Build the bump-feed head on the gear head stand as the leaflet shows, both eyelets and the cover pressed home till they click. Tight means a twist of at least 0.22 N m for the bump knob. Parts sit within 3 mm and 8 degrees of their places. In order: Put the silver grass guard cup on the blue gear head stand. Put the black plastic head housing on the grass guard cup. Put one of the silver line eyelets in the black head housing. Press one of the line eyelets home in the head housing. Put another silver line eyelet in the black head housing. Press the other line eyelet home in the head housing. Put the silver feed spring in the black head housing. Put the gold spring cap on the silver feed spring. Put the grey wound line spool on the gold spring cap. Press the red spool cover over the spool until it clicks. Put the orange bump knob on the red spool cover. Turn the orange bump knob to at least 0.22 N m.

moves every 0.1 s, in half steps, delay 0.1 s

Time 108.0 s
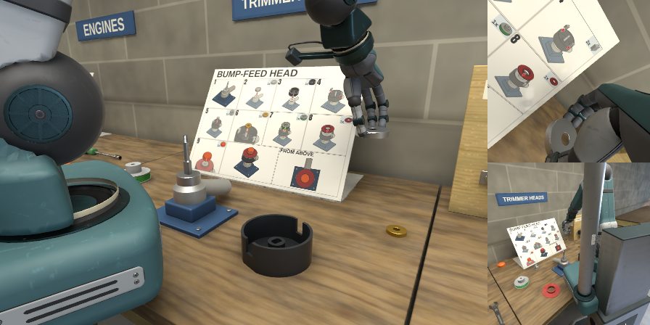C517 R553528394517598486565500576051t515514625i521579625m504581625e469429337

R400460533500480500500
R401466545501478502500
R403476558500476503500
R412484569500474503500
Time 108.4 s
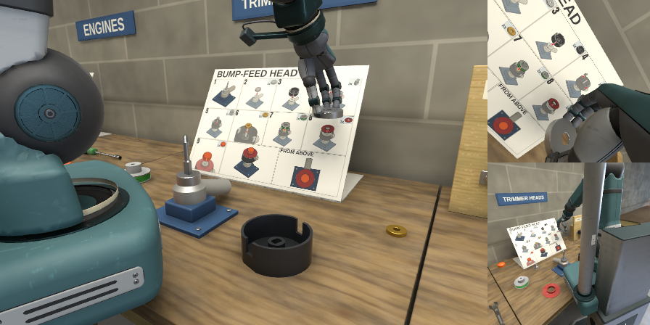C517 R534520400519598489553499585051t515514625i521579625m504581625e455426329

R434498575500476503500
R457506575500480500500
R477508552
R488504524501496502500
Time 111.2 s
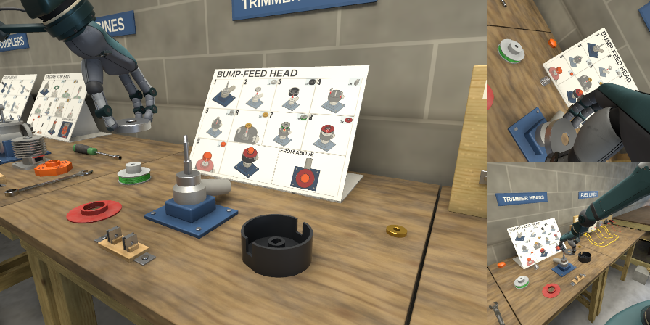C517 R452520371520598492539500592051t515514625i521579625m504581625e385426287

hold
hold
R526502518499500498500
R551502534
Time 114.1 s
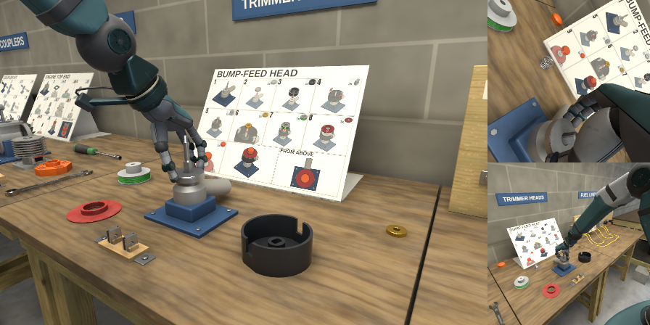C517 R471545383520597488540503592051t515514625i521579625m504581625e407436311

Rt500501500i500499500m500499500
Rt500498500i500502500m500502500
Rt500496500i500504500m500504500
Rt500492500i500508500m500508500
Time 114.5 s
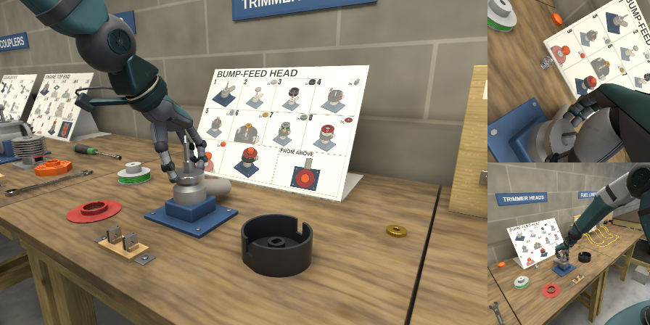C517 R471546384520597488540503592055t515512625i521581626m504583626e407436311

Rm500506500
Rt500496500i500504500m500502500
hold
R500490500
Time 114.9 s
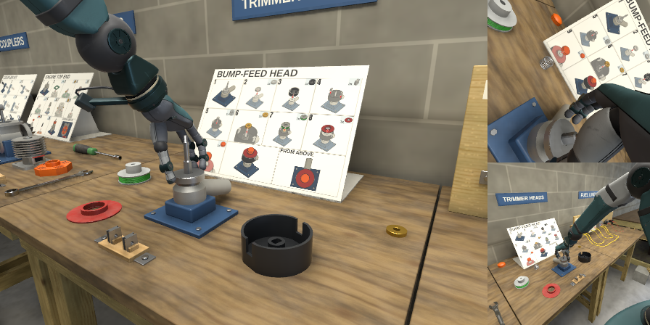C517 R471545384520597488540503592067t515506625i521588626m504588626e407436311

R500474500
R500450500
R500426500
R500418500
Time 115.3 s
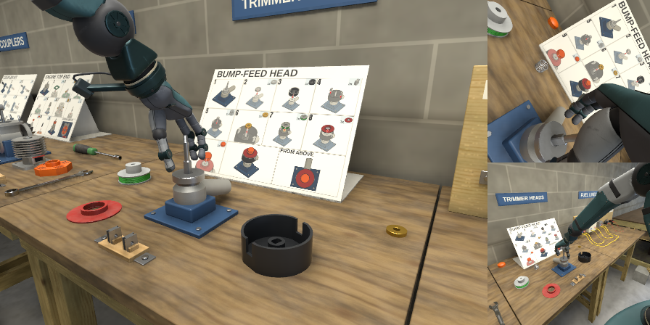C517 R471538384520597488540503592067t515506625i521588626m504588626e405435309

R500422500
R500444500498500501500
R500472500
hold
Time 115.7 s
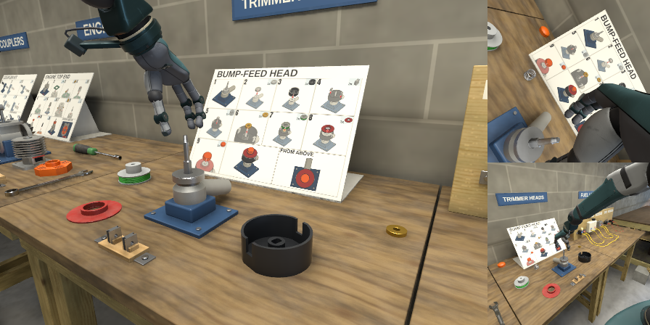C517 R470524384520597488539504592067t515506625i521588626m504588626e400431303

hold
R523514488500496493500t500505500i500495500m500494500
R546528475498494484500t500511500i500489500m500488500
R564540465499492478500t500511500i500489500m500488500
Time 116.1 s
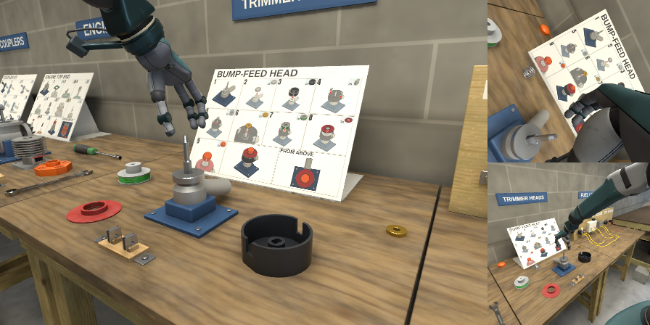C517 R473526382524596487538503592062t515508625i521585626m504585626e401431303

R571546459498490474500t500510500i500488500m500487500
R576548455496490471500t500510500i500488500m500489500
R576550455494490472500t500510500i500494500m500494500
R577552457493492470500t500501500
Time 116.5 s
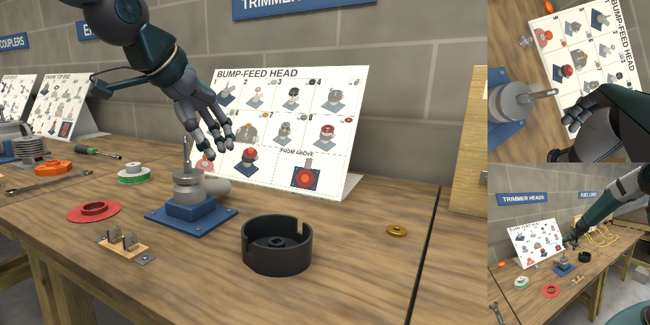C517 R489535374542590487532499595034t515521625i521570626m504569626e407434305

R576554458491492472500t500504499i500495499m500497499
R571554459491492472500t500503500i500497500m500498500
R564552462490492473500t500505499i500497499m500498499
R548546471490494477500t500507499i500497499m500498499
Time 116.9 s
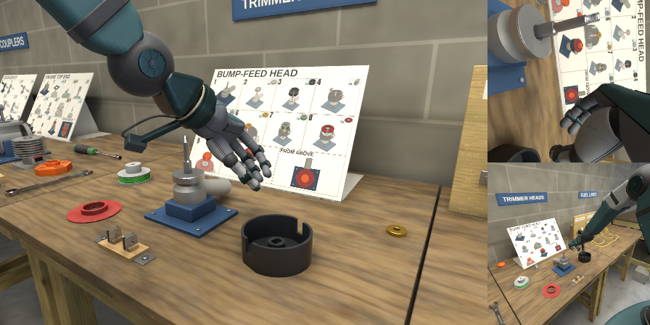C517 R504546366559579485526499597026t515526624i521566625m504567625e417439308

R533538480494494485500t500501500i500501500m500501500
R516522488496498491500m500501500
hold
hold
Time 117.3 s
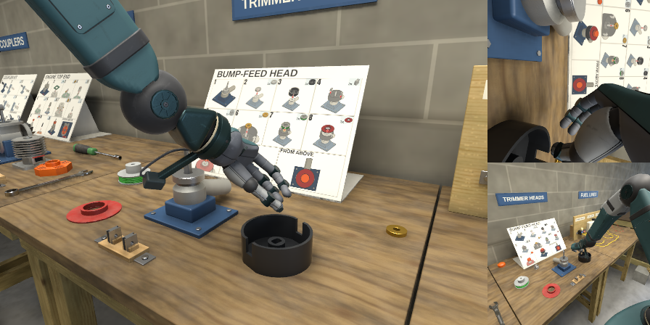C517 R511552363567572484523500597024t515528624i521566625m504567625e424444310

R500500500500500500500t500499500
R500502500t500505500i500495500m500496500
R500512500501502502500
R500524500i500495500m500496500
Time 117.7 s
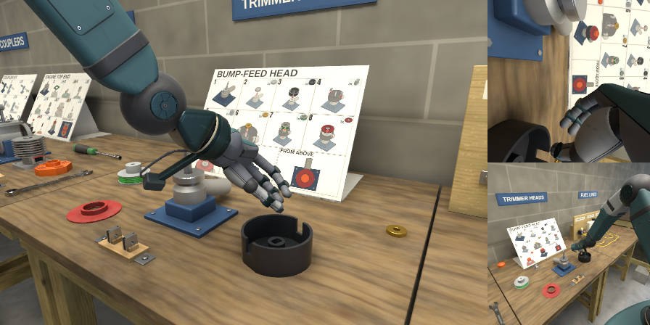C517 R511552363567572484523500597021t515529624i521565625m504565625e424444310

R500532500t500504500i500495500m500496500
R500532500t500504500i500495500m500496500
R500526500t500504500i500495500m500496500
R500518500t500504500i500495500m500496500
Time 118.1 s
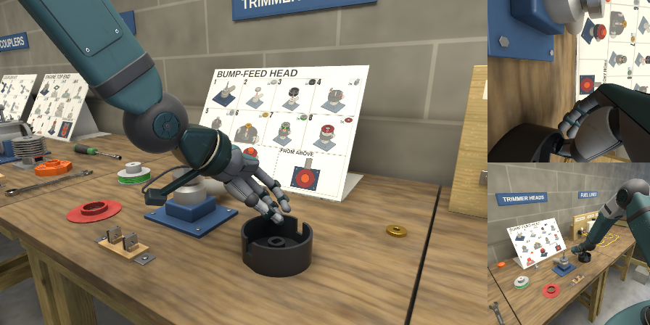C517 R511559363567573484524500597010t515535624i521559625m504560625e427447312

R500510500t500504500i500495500m500496500
Rt500505500i500494500m500496500
Rt500505500m500495500
Rt500500499i500499500
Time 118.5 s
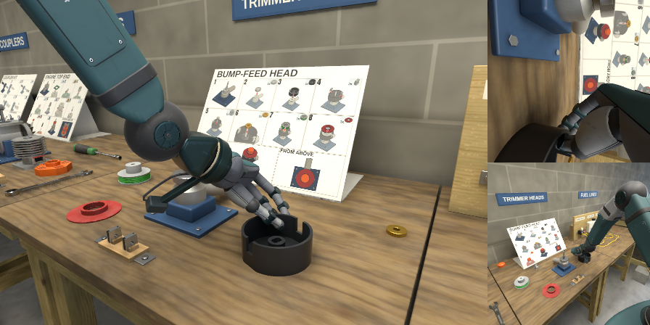C517 R511560363567573484524500597001t515538625i521554626m504556625e428448313

Rt500502499i500498499
Rt500507498i499495498m500500499
Rt501510497i499493498m500500499
hold
R500500500501502504500t501508498m500499499
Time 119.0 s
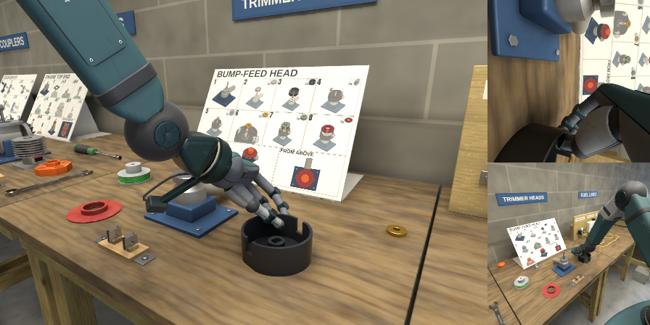C517 R511560363567573484524500597000t515539625i521553626m504554625e428448313

R504498499504510515500m500498499
R512496499508518524500
R516496498510522527500
R518496497510524527500
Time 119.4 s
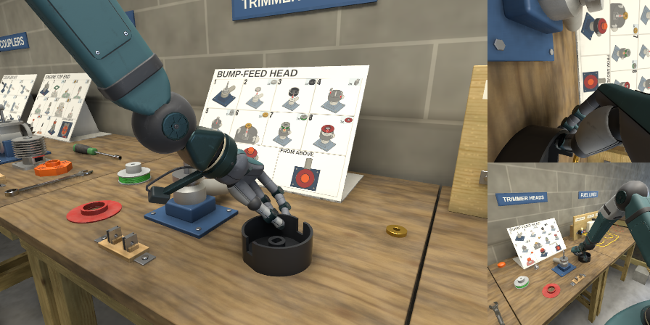C517 R511560362558579482530500595000t515539625i521552626m504554625e428448313

R516496495510526527500
R515498494512528526500
R515498494514530525500
R517498492514530522500
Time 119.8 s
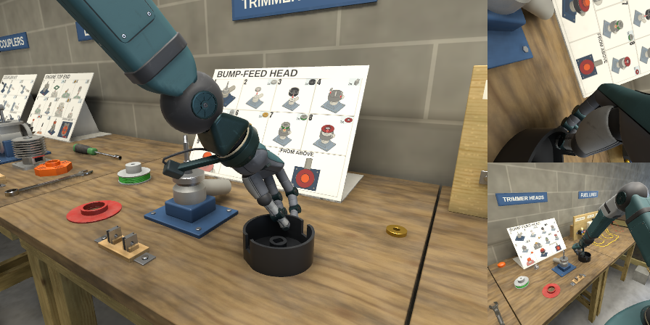C517 R514560361538590480547500588000t515539625i521553626m504554625e430449312

R518498491514530519500
R516498491516530518500
R514498489516532518500
R513498488515532516500
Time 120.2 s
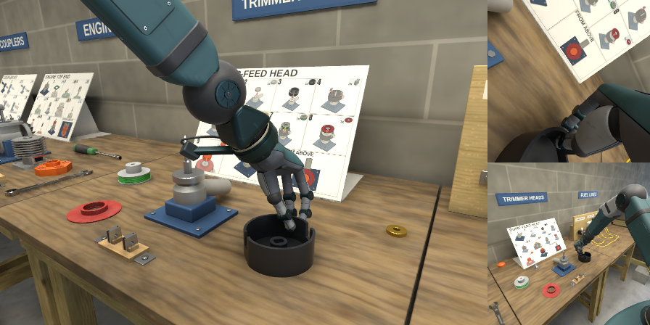C517 R517560360520597483565500576000t515539625i521552626m504554625e432451311

R514498485516532515500
R514498485517532512500
R512498486518532511500
R511500484518534511500
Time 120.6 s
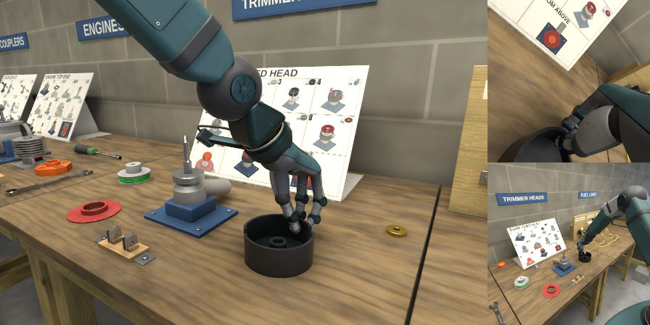C517 R519560358506600492581500558000t515539625i521552626m504554625e434452310

R508500481520534510500
R507500482519532508500
R507500482520532507500
R506500481520532507500
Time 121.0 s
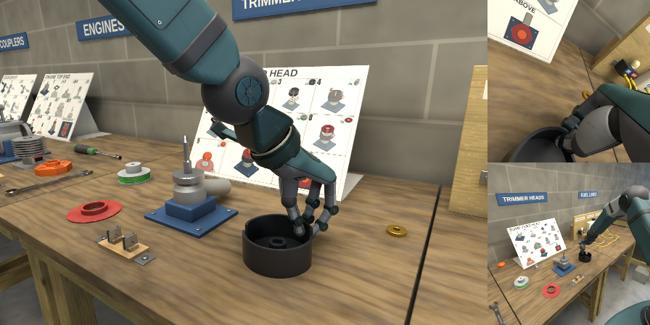C517 R520560355498600505593500537000t515539625i521552626m504554625e435451308

R504500479522532506500
R503500480522532503500
R501500482524532502500
R498502481524532502500
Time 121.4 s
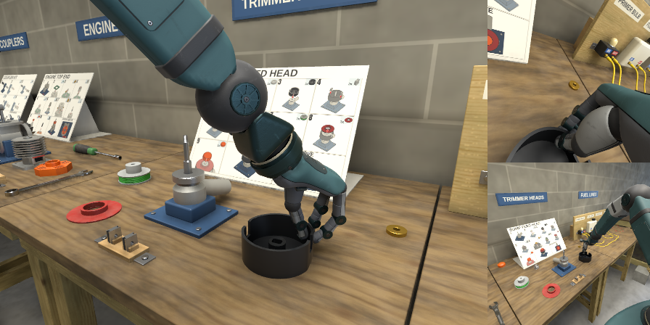C517 R521560352497598519598500517000t515539625i521552626m504554625e435450305

R498502481526530501500
R498502484524528499500
R500500490514516499500
R499500496
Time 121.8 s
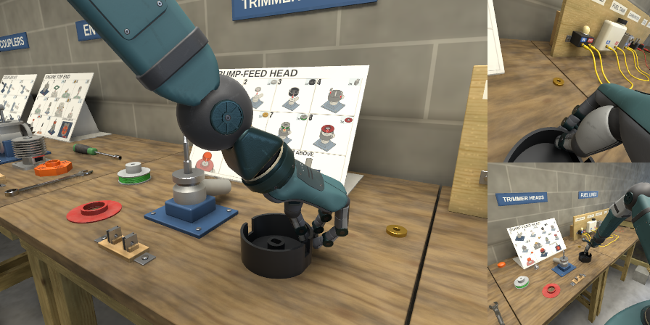C517 R521560349503592539600500492000t515539625i521552626m504554625e434449303

hold
R500500500500500500500m500499500
R500500497503502500500
R498502494509510498500
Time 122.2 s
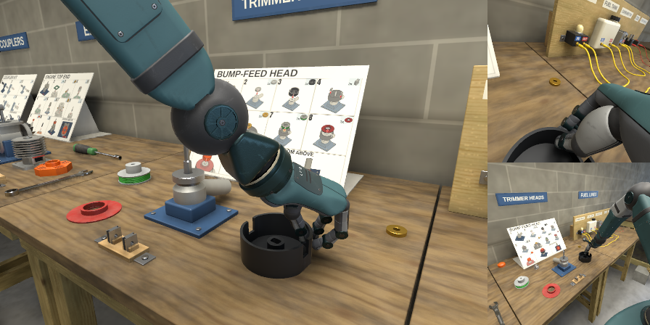C517 R521560348504591541600500490000t515539625i521552626m504554625e434449303

R497502490516516498500
R496502488520520497500
R496502488524520495500
R494502489522520493500
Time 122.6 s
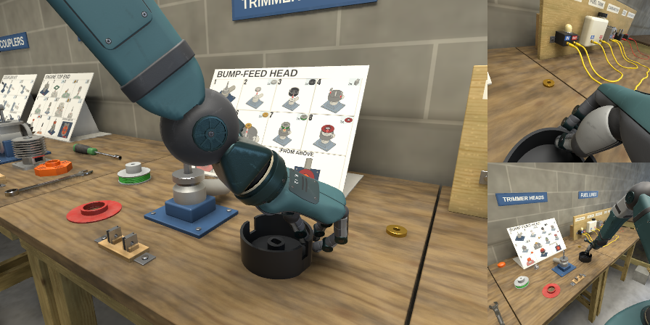C517 R521560347510587549598500480000t515540625i521552626m504555625e434449302

R494504489522518493500
R494504489524518492500
R494504492524516492500
R496502495
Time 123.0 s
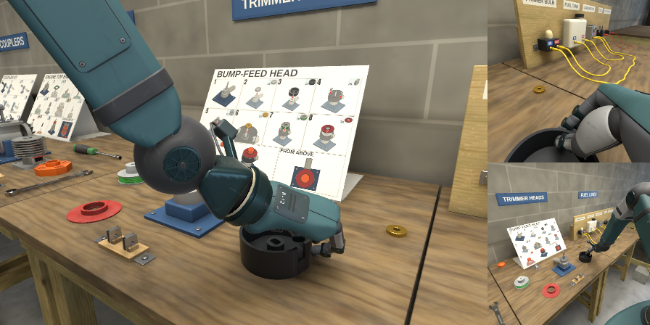C517 R520560345521577561595500467000t515540625i521552626m504555625e435449302

R499500498506504498500
hold
R500500500500500500500
Rt502509497i500493497
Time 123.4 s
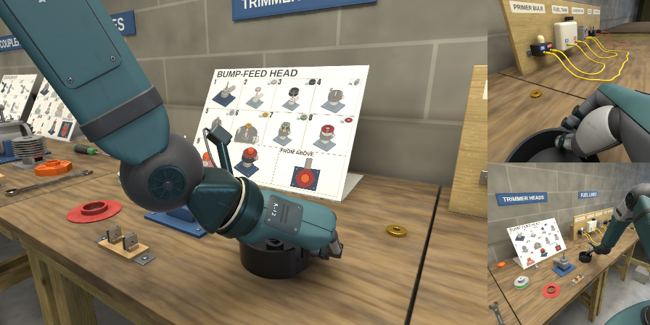C517 R520560344526572565593500463000t515540625i521552626m504555625e436450302

R500496500496500505500t502514495i499489496m501496499
R501492502496500511500t503517494i499488495m501496498
R503484500496500511500i498487495m501495498
R501476502497500510500
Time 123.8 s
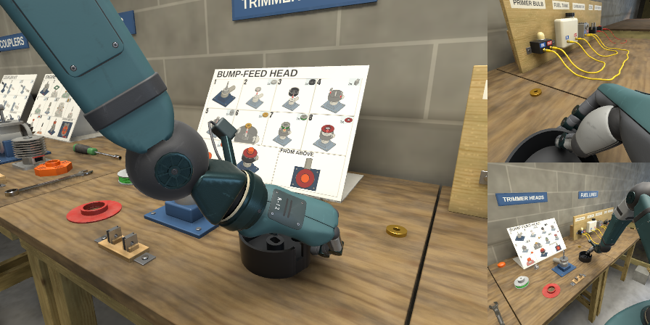C517 R520559345523574564593503463000t515540624i521552626m504555626e435449302

R500468500i499488495
R500464500
R500478500
R500492500
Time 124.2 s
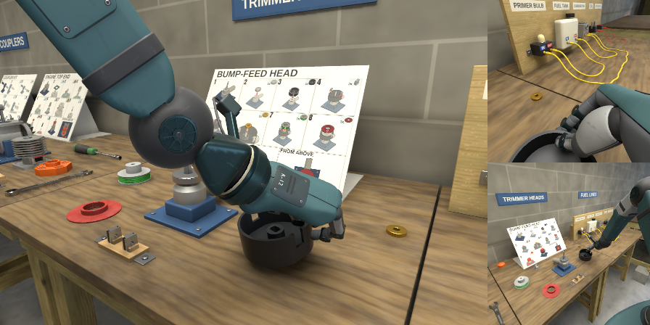C517 R520553345520575563593506463000t514540625i522550626m505555626e431445300

hold
R500498500
Rt504518493i498490496m500494497
hold
R498482504500498503500
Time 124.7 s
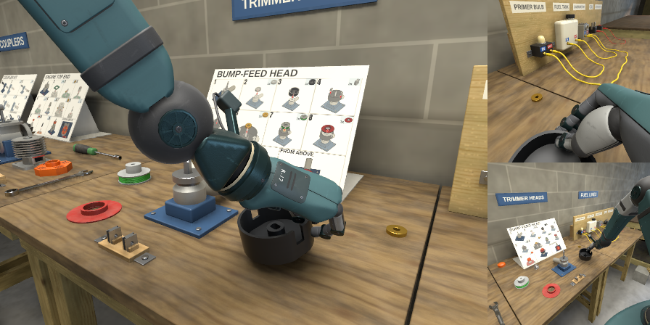C517 R520553344520576562593506463000t514540625i522550626m505555626e430445300

R492450509498498504500
R483422520496494505500
R469410536496490505500
R457410550498488507500
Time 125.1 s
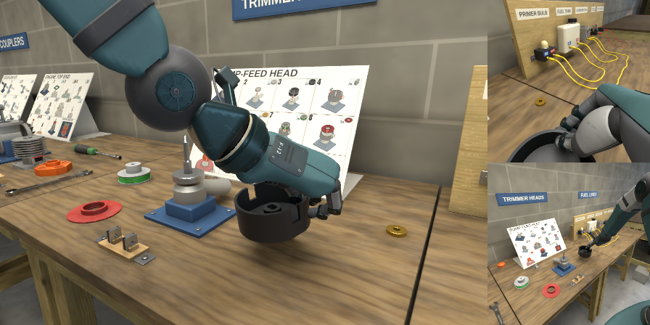C517 R519546346518576562593507464000t515540625i522551626m504555625e425440298

R447418560496486508500
R443426568496482508500
R438436574495480506500
R435444579495480506500t505517494
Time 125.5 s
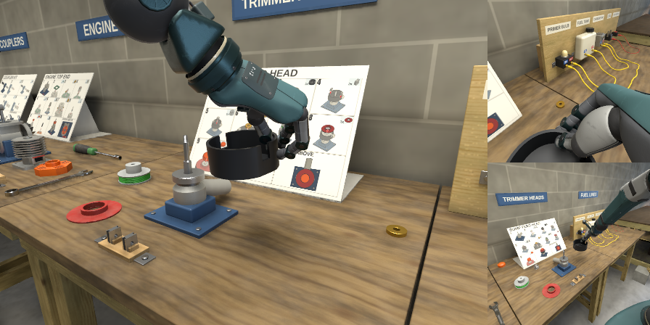C517 R510528356509579561596511473000t515540625i522551626m504555625e412433297

R431452585496478508500
R429466586495478506500
R429482586496478505500
R439502571496482505500
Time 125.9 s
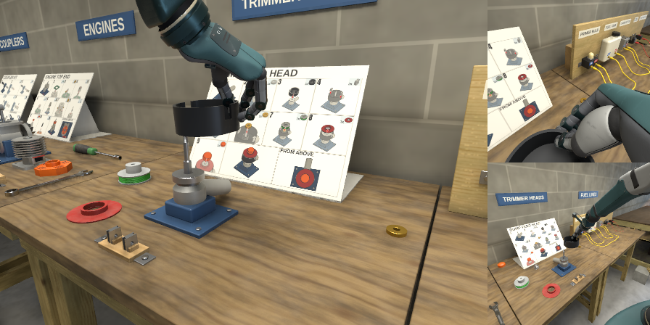C517 R496517371496581558598514486000t515540625i522551626m504555625e404431298

R457524550498488504500
R476530528500494503500
R488518514
hold
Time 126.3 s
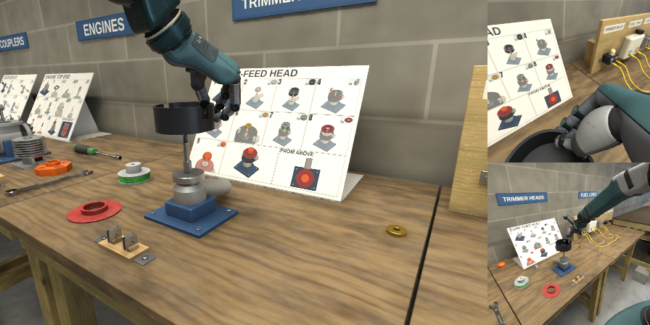C517 R485520383488582556599517497000t515540625i522551626m504555625e404432301

hold
hold
hold
R502500499496494498500
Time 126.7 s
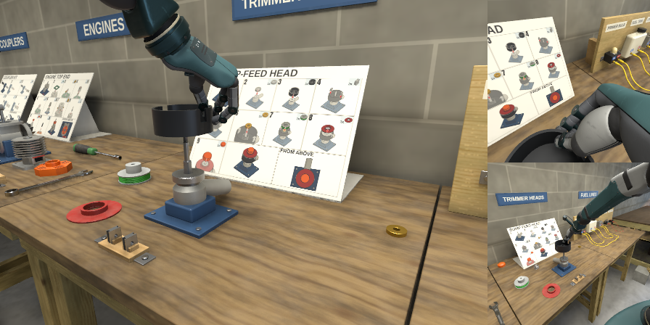C517 R484520384487582556598517497000t515540625i522551626m504555625e404432301

R503502498493492498500
R503512498495494496500
R502522499
R500530500
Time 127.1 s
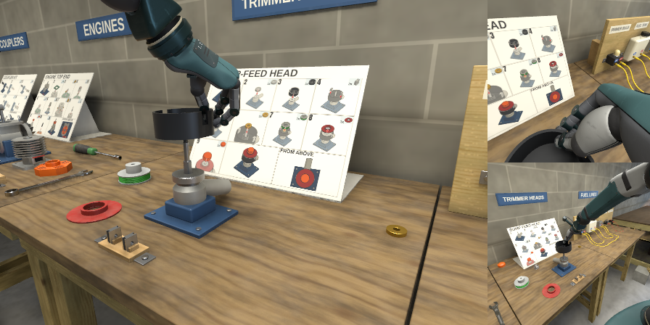C517 R485522384487584553599515501000t515540625i522551626m504555625e405432302

R500534500
R500538500
R500538500
R500534500
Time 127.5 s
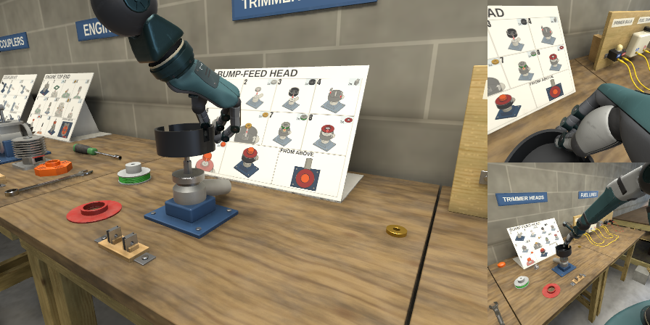C517 R485530384487584553599515501000t515540625i522551626m504555625e407434304

R500530500
R500518500
Rt505517493m500493496
hold
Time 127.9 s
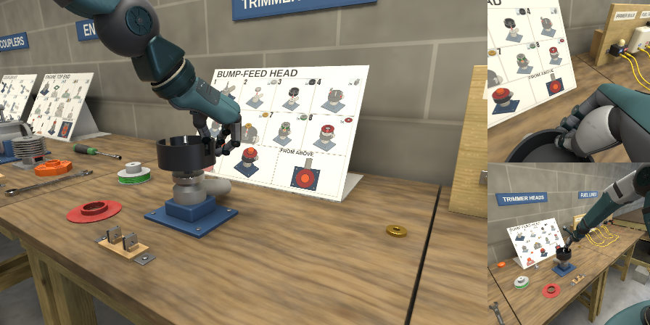C517 R485535384487584553599515501000t515540625i522551626m504555625e410435306

hold
R500508500
R500518500
R500522500
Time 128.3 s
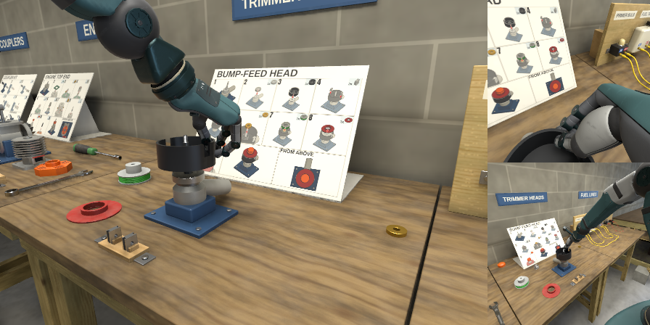C517 R485536384487584553599515501000t516540625i522551626m504554625e410435307

R500520500
R499514498
R497508500498500501500
hold
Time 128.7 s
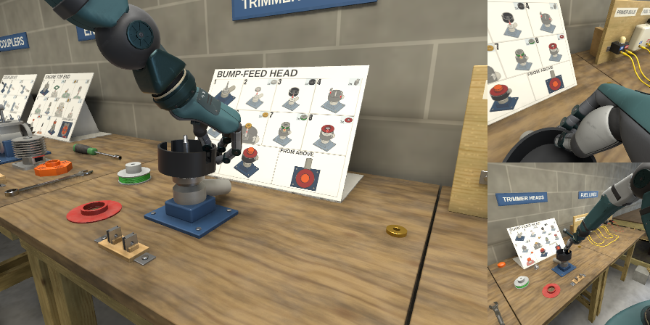C517 R485538384487584553599515501000t516540624i522551626m504554625e411436308

hold
Rt503513496i498491496m500496498
Rt501504499i499497499m500498500
Rt500499500i500501500m500501500
Rt500497500i500503500m500503500
R500506500t500495500i500504500m500505500
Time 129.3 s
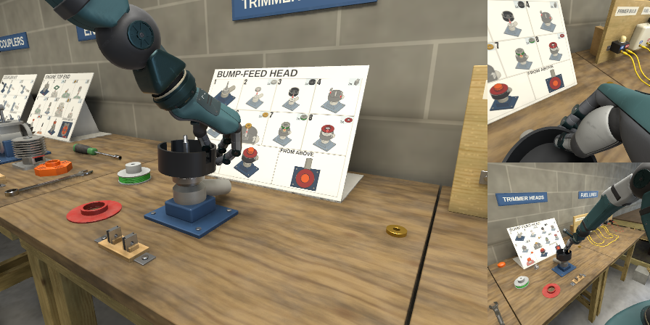C517 R485539384487584552599515501000t516539625i522553626m504556625e411436308

Rt500491500i500514500m500509500
R500500500i499510499m500507500
Rt499496500i499505499m500502500
hold
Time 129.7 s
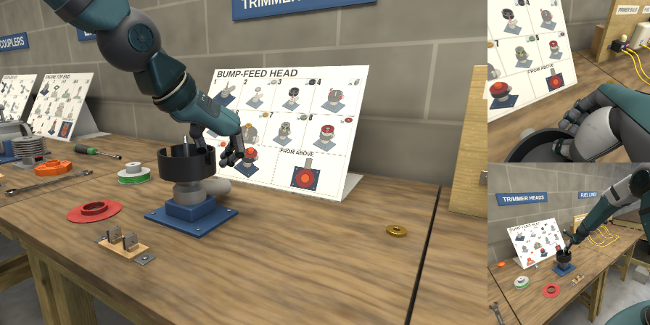C517 R485539384486584552599515501018t516531625i522564626m504564625e412437308

hold
R500496500
R500486500
R500472500
R500452500
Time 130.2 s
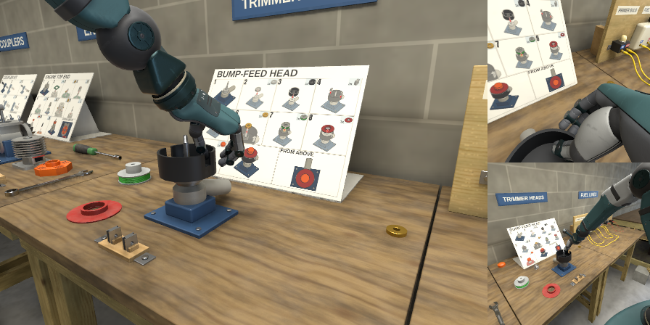C517 R485538384486584552599515501016t515531625i521563625m504562625e411436308

R500438500
R499436498
R499444498
R500466500
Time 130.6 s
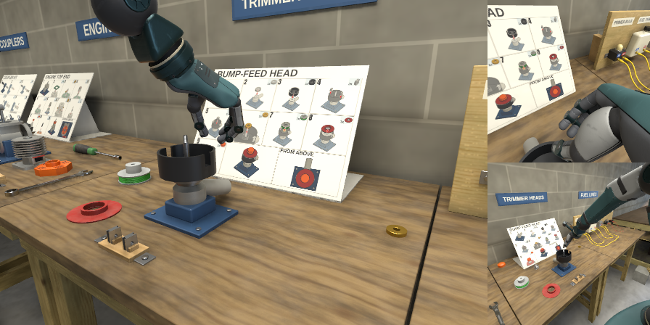C517 R485527384486584552599515501016t515531625i521563625m504562625e407433304

hold
hold
hold
hold
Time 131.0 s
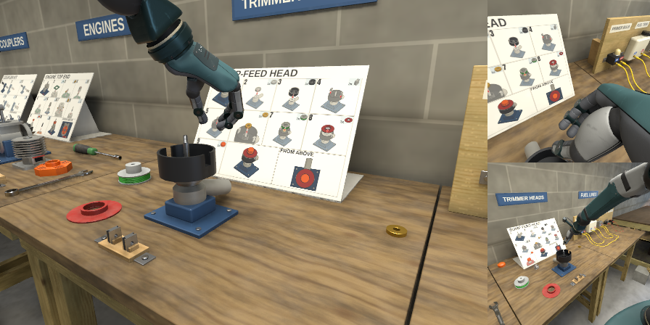C517 R485523384486584552599515501016t515531625i521563625m504562625e405432302

Rt500496501i500506502m500497498
Rt500483502i498520503m501486486
Rt500468501i496534501m502480467
Rt500462498i495536497m502487459
Rt500471496i495524495m501495465
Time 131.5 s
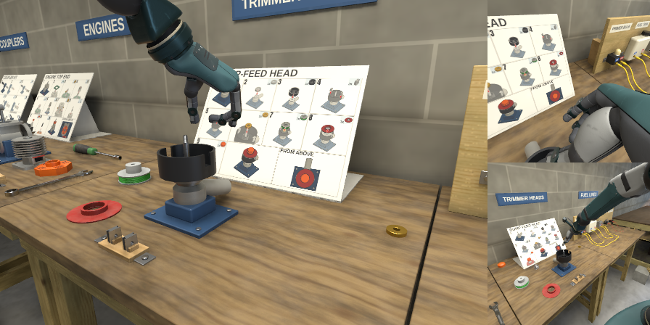C517 R485523384486584552599515501033t515517627i520581628m505548610e405432302

hold
Rm500500492
Ri500504499
hold
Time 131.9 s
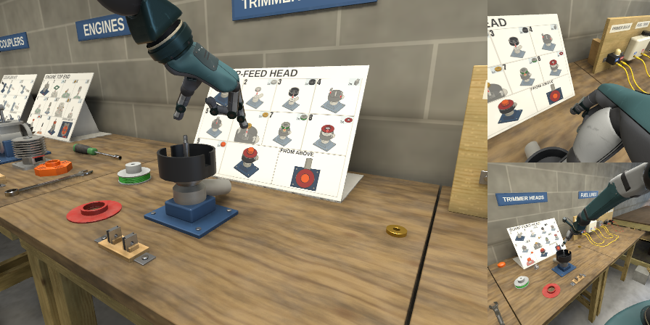C517 R485523384486584552599515501069t515488623i515602625m506543576e405432302

hold
hold
hold
R478496487494488495500t500515502i500491502
R454494472487478490500t500518502i500489502
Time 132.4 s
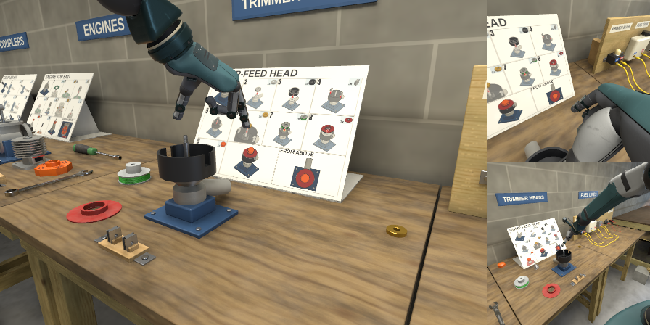C517 R485523384486584552599515501072t515488623i515606624m506543575e405432302

R440496463483472488500t500516501i500484501
R438500464482470486500t500511500i500488500
R439506466482468486500t500511500i500490500
R436510465482468486500t500513500i500489500
